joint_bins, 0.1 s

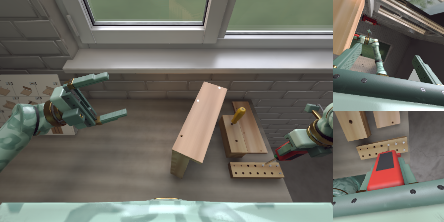R joints 93 89 -120 124 94 -77 -121, 290 -409 207, 0 0 -100, 4 -100 0, 42. L joints -1 48 -12 124 148 -49 32, 360 133 405, 25 -96 12, 14 16 98, 110. Torso joints 437. Base. Head 0 55. Camera 108 0 703, 57 0 -82, 0 -100 0

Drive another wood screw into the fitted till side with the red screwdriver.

127 127 127 126 126 131 127 73 128 128 128 128 128 128 128 255 128 128 128 128 128 128
